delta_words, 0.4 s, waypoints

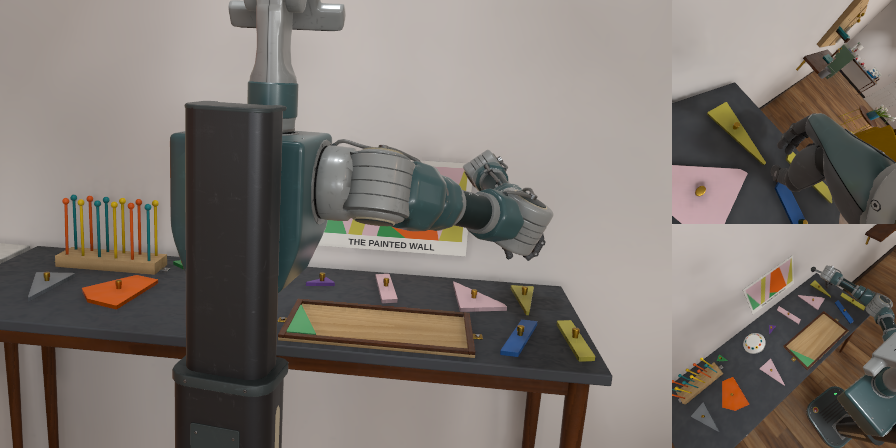R 439 427 1582, 1 100 0, 99 -1 14, 26, tips 15 26 124, 21 67 126, 4 66 125, -9 33 67, -20 34 61. Base. Camera 569, 1 23 97, 100 -4 0

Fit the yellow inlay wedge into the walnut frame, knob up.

R right 0 open 1t500500499i500500500m500500500r500499501l501500500 B539425538
